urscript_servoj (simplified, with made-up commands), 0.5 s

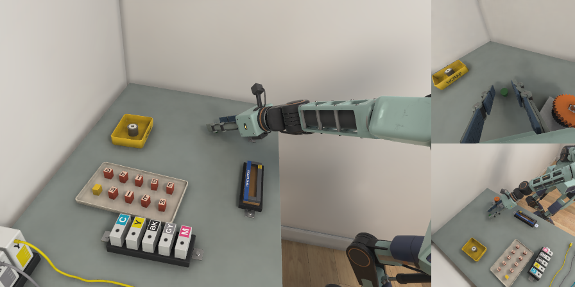R joints -67 62 -62 110 150 22 84, 695 158 837, 83 -4 -55, -5 -100 0, 46. Torso joints 244. Base. Camera 254 765 1364, 46 -63 -63, -75 -65 10
servoj([-1.1746, 1.0873, -1.0884, 1.9139, 2.6206, 0.3813, 1.4728])
rq_move(169)
set_torso([0.244])
set_base([0.000, 0.000, 0.0000])

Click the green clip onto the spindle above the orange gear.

servoj([-1.1662, 1.1251, -1.0826, 1.8999, 2.6482, 0.3945, 1.4749])
